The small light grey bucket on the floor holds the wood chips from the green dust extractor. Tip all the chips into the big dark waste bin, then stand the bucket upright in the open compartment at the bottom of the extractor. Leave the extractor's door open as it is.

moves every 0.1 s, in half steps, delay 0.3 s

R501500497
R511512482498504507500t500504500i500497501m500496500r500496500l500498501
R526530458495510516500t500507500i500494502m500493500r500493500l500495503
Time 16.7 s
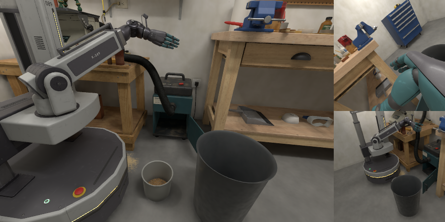C526 R508505502574528561562506422093t515490622i521603619m504605623r487605619l472601598e439503474

R536548437494514525500t500510500i500491503m500490500r500490500l500493504
R540562425493518530500t500510500i500490503m500489500r500490500l500493503
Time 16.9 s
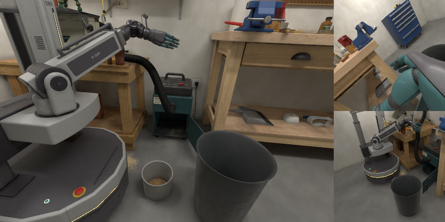C526 R508506501574529561562507422093t515490622i521603619m504605623r487605619l472601598e439503474

R538572420491520530500t500511500i500489502m500489500r500490500l501493503
R534578421491522528500t500511500i500489501m500489500r500489500l501493503
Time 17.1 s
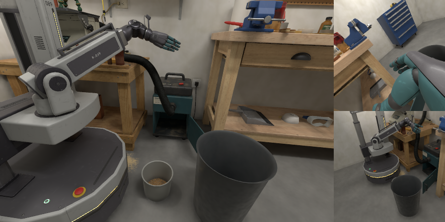C526 R512510496574535557558509419089t515496622i521599620m504600623r488600620l472598600e441503472

R527582423491526524500t500510500i500489501m500489500r500489500l500494502
R522586427491528522500t500507500i500490500m500489500r500489500l500493502
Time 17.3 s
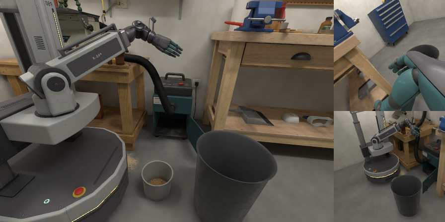C526 R516518487574545551551513415076t515502622i521593622m504593623r488593620l472593603e446504469

R517590431492528522500t500506500i500490500m500493500r500490500l500492502
R511594433492528520500t500505500i500498500m500495500r500496500l500493502
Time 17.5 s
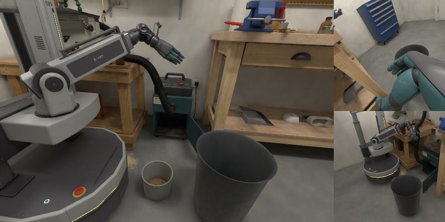C526 R519527478573554543542515411062t515509622i521585623m504586623r488586620l472589604e451507465

R504596435492528520500t500506500i500498500m500496500r500497500l500493502
R500596437490528520500t500499500i500496500m500498500
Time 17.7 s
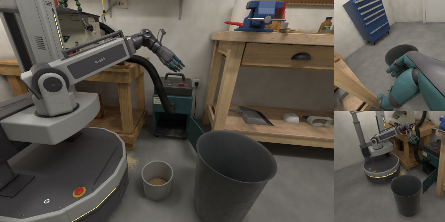C526 R521537470572560534531516406051t515513622i521579623m504579623r488579620l472585605e455511464

R495596436491526522500t501512497i500488499m500494499
R490596438491524522500t500499500i500499500m500499500
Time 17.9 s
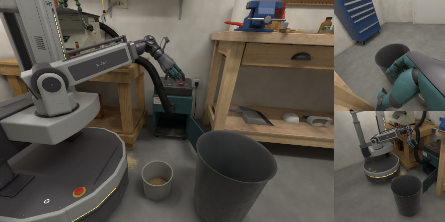C526 R522548462571566525520515403045t515517622i521576623m504576623r488576620l472580607e458517462

R486594439492522526500t500501500
R482596441491522530500t499498501
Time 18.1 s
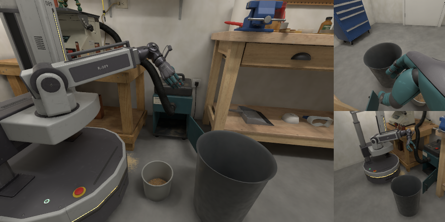C526 R521559455568572516509513401042t515518622i521574623m504575623r488575620l472577607e462524461

R478594442492522532500
R474594443491520537500
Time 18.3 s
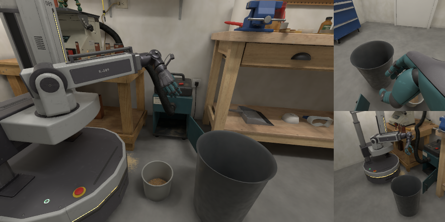C526 R520569448562578508500510400035t515522621i521571623m504573623r488575620l472576607e464531459

R473594444493518542500
R473592446495518548500
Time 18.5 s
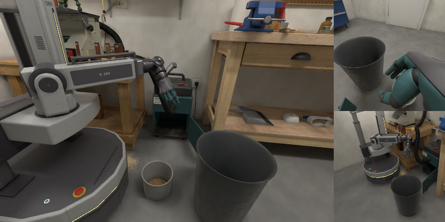C526 R517580442554584501491506401038t515520622i521574623m504574623r488575620l472576607e468537457

R473580452494516546500
R476566462497512541500
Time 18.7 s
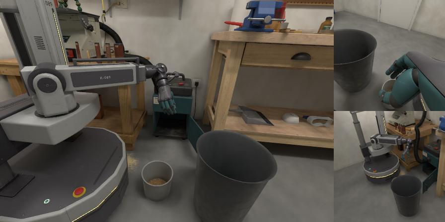C526 R514591435541591495483502401038t515521622i521574623m504574623r488575620l472576607e471544454

R482550470499510534500
R486538477501508527500
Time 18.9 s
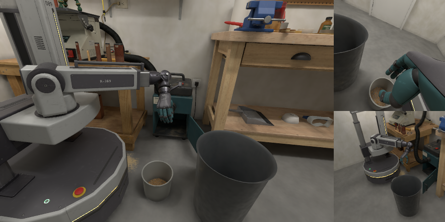C526 R510601429524597491477497403038t515521622i521574623m504574623r488575620l472576607e477551451

R491524486499504517500
hold
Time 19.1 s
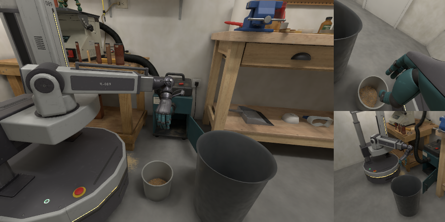C526 R507608425510599489474492404038t515521622i521574623m504574623r488575620l472576607e482556449

R500500500501500502500
hold
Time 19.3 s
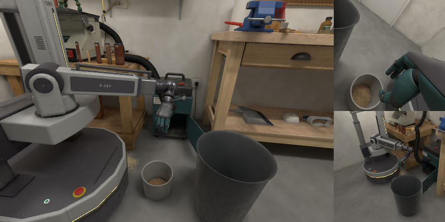C526 R505612423501599490472490405038t515521622i521574623m504574623r488575620l472576607e485560447

hold
R501504497
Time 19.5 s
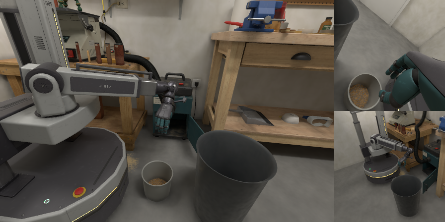C526 R504612423499599489472489405038t515521622i521574623m504574623r488575620l472576607e486561447

R501512497e500512500
R502524499e502524499
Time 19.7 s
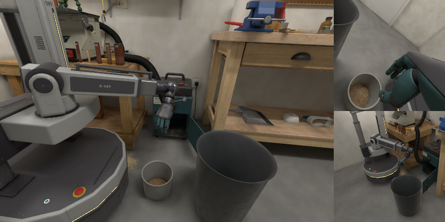C526 R504612423499599489472490405038t515521622i521574623m504574623r488575620l472576607e486561447

R500536500e501536502
R500546500e501546502
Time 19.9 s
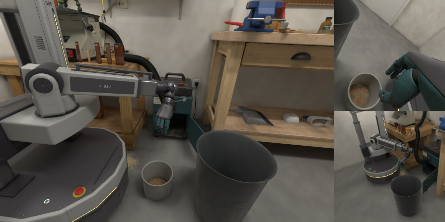C526 R505613423499599489472490405038t515521622i521574623m504574623r488575620l472576607e486561447

R500556500e501554502
R502552499e503552501
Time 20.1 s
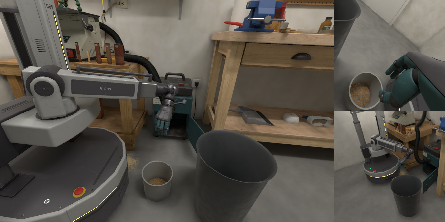C526 R505616423499599489472490405038t515521622i521574623m504574623r488575620l472576607e487564447

R501548497e502548499
R499544498e500544500
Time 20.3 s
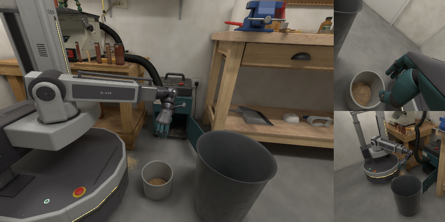C526 R505622423499599489472490405038t515521622i521574623m504574623r488575620l472576607e486569447

R500544500e500544500
R500542500e501544502
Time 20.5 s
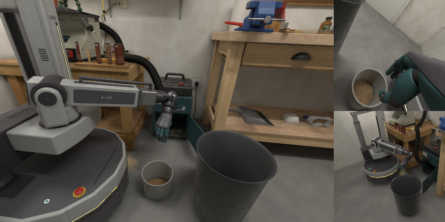C526 R505628423499599489472490405038t515521622i521574623m504574623r488575620l472576607e487575447

R502544499e502544499
R502542499e502542499
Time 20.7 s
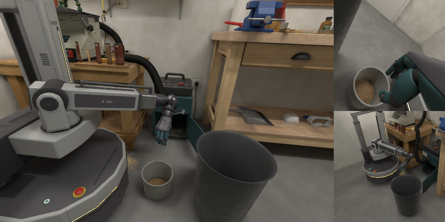C526 R505633423499599489472490405038t515521622i521574623m504574623r488575620l472576607e486580447

R499540498e500542500
R499542498e500542500
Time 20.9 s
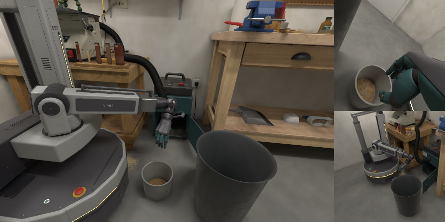C526 R505637423499599489472490405038t515521622i521574623m504574623r488575620l472576607e487585447

R500544500e500544500
R500540500e501542502
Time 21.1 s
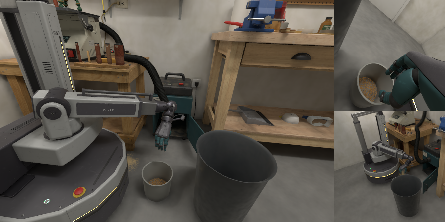C526 R505642423499599489472490405038t515521622i521574623m504574623r488575620l472576607e487590447

R500532500e500534500
R502518499
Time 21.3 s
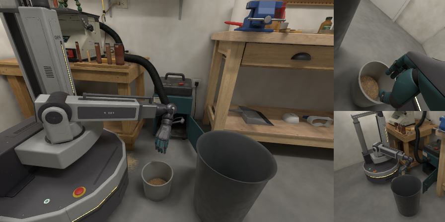C526 R505647423499599489472490405038t515521622i521574623m504574623r488575620l472576607e486594447

hold
hold
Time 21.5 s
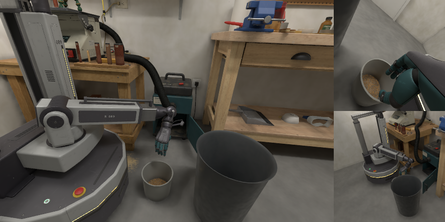C526 R504651423499599489472490405038t515521622i521574623m504574623r488575620l472576607e486599447

R500504500
hold
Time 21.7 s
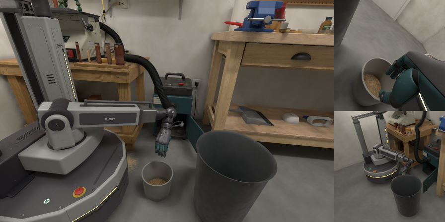C526 R505652423499599489472490405038t515521622i521574623m504574623r488575620l472576607e487601447

hold
R505528503495500504500
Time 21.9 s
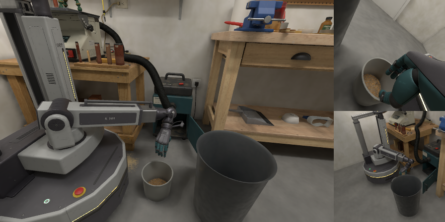C526 R505652423499599489472490405038t515521622i521574623m504574623r488575620l472576607e487601447

R509556508492502507500
R508576506489504506500
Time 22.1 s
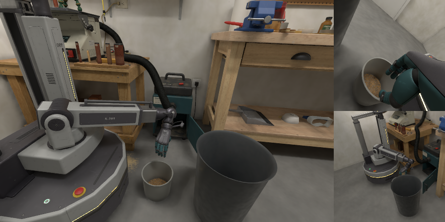C526 R505652423499599489472490405038t515521622i521574623m504574623r488575620l472576607e487601447

R504586499491504505500
R500586494495504504500
